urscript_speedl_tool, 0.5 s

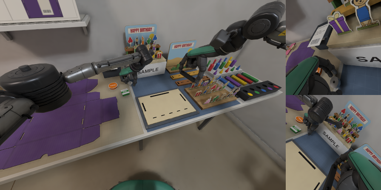R 193 233 341, 0 100 0, -49 0 87, 48, tips 15 4 124, 15 89 125, 6 45 63, -10 43 56, -22 42 51. L -75 366 452, 0 100 -1, 85 -1 -53, 39, tips 15 -20 124, 24 -74 125, 6 -74 125, -10 -40 66, -21 -39 60. Base. Head 0 32. Camera 387, 0 72 69, 100 0 0

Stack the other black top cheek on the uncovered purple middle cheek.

speedl(in_tool([0.000, 0.000, 0.000, 0.00, 0.00, 0.00]), a=5) # right
rq_move(167) # right
set_thumb([0.000, 0.000, 0.000]) # right
set_index([0.000, 0.000, 0.000]) # right
set_middle([0.000, 0.000, 0.000]) # right
set_ring([0.000, 0.000, 0.000]) # right
set_little([0.000, 0.000, 0.000]) # right
speedl(in_tool([0.000, 0.000, 0.000, 0.00, 0.00, 0.00]), a=5) # left
rq_move(197) # left
set_thumb([0.000, -0.010, 0.000]) # left
set_index([0.000, 0.015, 0.000]) # left
set_middle([0.000, 0.016, 0.000]) # left
set_ring([0.000, 0.000, 0.000]) # left
set_little([0.000, 0.000, 0.000]) # left
set_base([0.000, 0.000, 0.000])
set_head([0.00, 0.00])
